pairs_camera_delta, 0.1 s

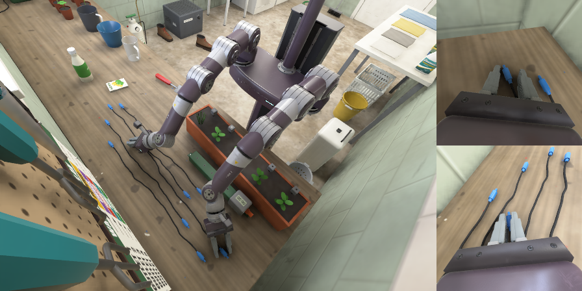R -400 -13 914, -83 5 55, 31 -78 54, 12. L 16 380 715, 17 98 7, -96 18 -23, 39. Base. Camera 1700, 10 -53 -84

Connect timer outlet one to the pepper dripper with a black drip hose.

R: position x=-1 y=+0 z=+0 rotation rx=+0.0 ry=+0.0 rz=+0.0 grip=-12 | L: position x=+2 y=+4 z=-2 grip=-39 | base forward=+0 left=+0 turn_left=+0.0
